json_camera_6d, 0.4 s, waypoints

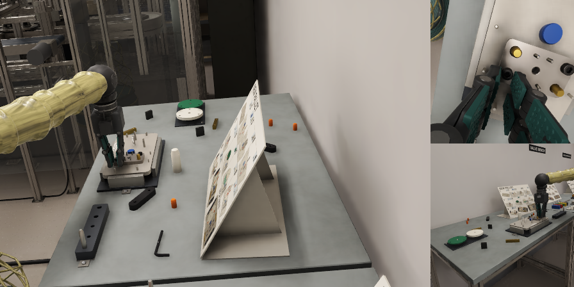R -286 41 1402, 9 90 42, 100 -9 0, 16. Base. Camera 672, -8 -90 -42
{"arm": {"position": [-0.286, 0.041, 1.402], "rotation": [-0.040, -0.423, 0.905, 0.996, -0.094, 0.000], "gripper": 0.016}, "base": [0.000, 0.000, 0.000]}

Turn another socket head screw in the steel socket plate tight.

{"arm": {"position": [-0.300, 0.040, 1.407], "rotation": [0.681, -0.365, 0.634, 0.727, 0.233, -0.646], "gripper": 0.000}, "base": [0.000, 0.000, 0.001]}
